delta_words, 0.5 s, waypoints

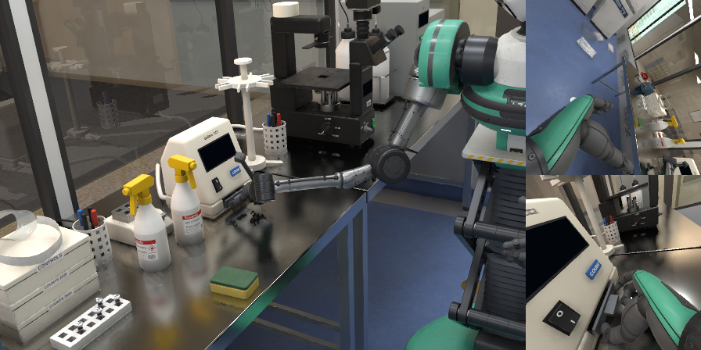R -124 731 1528, -66 61 44, 55 -1 84, 44, tips 13 7 119, 15 87 121, 6 44 74, -10 40 66, -21 39 60. L 423 545 943, -81 13 57, 50 -37 78, 96, tips 15 12 123, 21 -106 124, 4 -106 125, -13 -107 122, -28 -104 102. Camera 764, -3 40 92, 100 8 0

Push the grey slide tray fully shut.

R right 48 up 52 near 32 tipaway 0 open 19t503488505i501513505m500500500r500500500l500500500 L left 1 up 1 away 1 tipaway 0
